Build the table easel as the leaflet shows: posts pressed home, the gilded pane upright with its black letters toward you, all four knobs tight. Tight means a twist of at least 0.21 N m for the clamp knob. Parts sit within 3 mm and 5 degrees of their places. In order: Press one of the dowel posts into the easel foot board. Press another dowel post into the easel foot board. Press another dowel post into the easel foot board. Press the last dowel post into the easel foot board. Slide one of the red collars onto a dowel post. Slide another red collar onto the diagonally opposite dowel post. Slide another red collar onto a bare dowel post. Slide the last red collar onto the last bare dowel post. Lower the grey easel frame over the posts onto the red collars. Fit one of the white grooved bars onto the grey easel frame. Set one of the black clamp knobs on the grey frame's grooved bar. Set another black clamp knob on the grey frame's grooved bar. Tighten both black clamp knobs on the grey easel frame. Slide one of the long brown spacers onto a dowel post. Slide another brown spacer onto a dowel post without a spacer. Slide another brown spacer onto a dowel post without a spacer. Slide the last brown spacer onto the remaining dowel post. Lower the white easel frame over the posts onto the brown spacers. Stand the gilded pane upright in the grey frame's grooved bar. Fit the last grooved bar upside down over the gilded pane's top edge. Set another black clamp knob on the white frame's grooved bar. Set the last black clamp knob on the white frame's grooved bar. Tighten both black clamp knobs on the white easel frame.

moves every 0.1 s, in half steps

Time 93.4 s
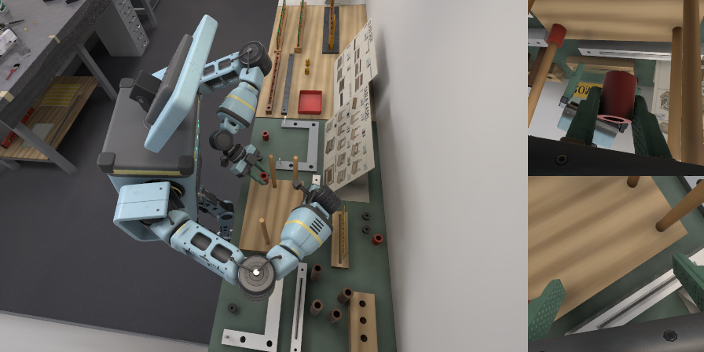C559 R512742364467587536543480588109e480684284 L482721378564571470543500590031e476654463

L479410513501568502500
L500422529501566502500
L518442540500554500500e439484618
L532456545498542501500
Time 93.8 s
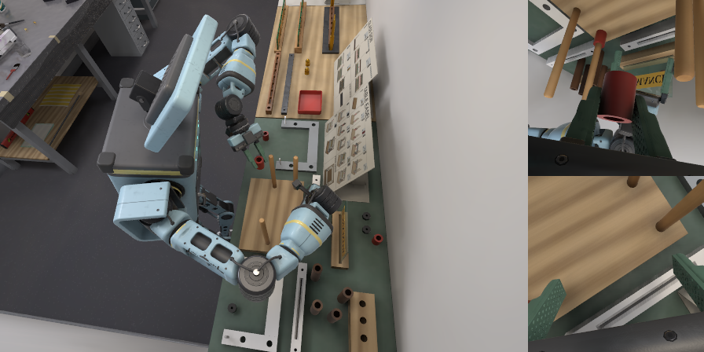C559 R512742364467588535543481588109e480685284 L480701384539572442583500556031e465647490

L538470545498534501500
L537492541498522501500
L532514536499510498500
L517524522
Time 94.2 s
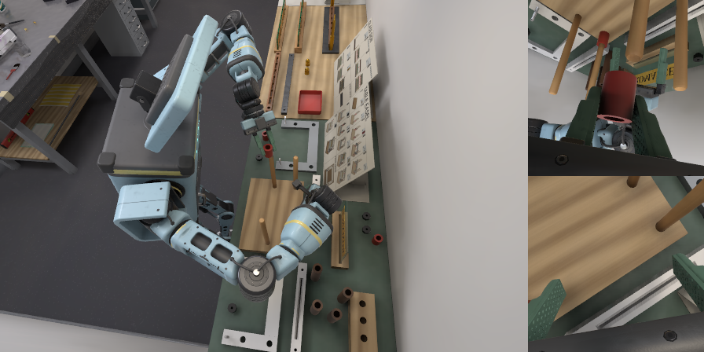C559 R512742364467588535543480588109e480685284 L486699392528571436591501541031e458652503

L504522507500502500500
L499512498
hold
hold
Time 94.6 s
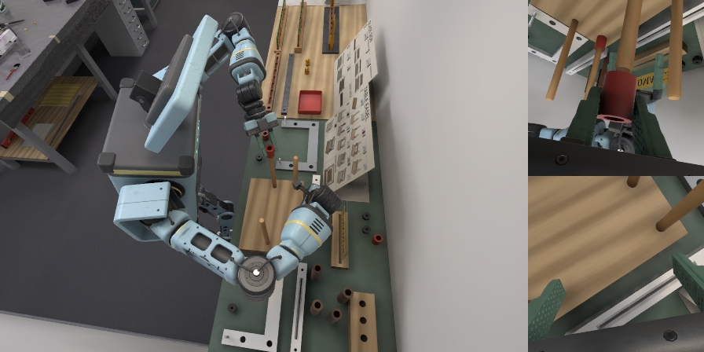C559 R512742364467588535543481588109e480685284 L488702393528571435592501540031e458654504

hold
L500502500
L500506500
L502510499
L502510499
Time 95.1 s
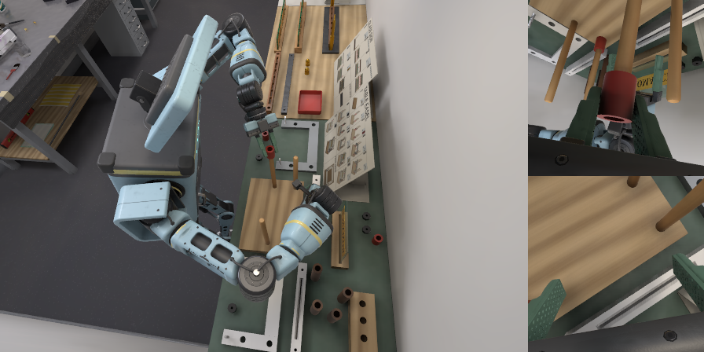C559 R512742364467588535543481588109e481685284 L488703393528571435592501540031e459655504

L500508500
L500508500e499496498
L500510500
L500510500
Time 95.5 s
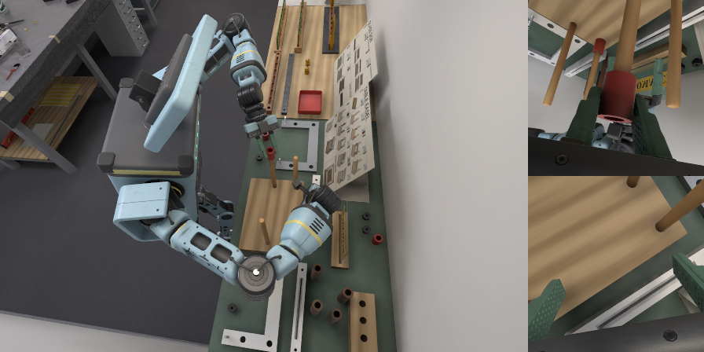C559 R512742364467588535543480588109e480684284 L488705393528571435592501540031e459655504

L500508500
hold
L500500500
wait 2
L500510500
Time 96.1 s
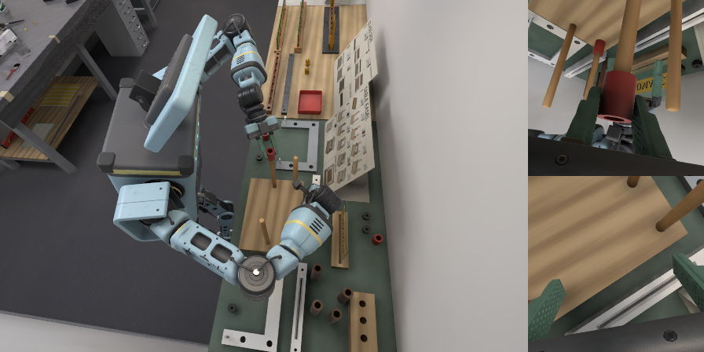C559 R512742364467588535543481588109e480684284 L488706393528571435592501540031e459655504

L500528500
L500554500
L500576500
L500588500
